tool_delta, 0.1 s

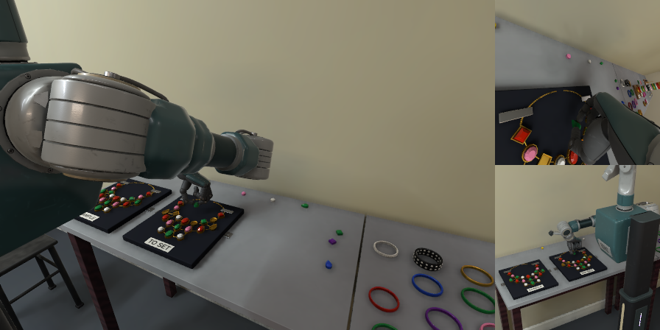R -177 443 710, -8 96 -26, 97 14 22, 4, tips 18 33 107, 18 59 108, 6 45 63, -10 42 56, -22 42 51. Base. Camera 491, -1 39 92, 100 3 0

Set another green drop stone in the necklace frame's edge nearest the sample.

R518442504507504529496t500505497i501493496m500500500r500500500l501499500 B500500500
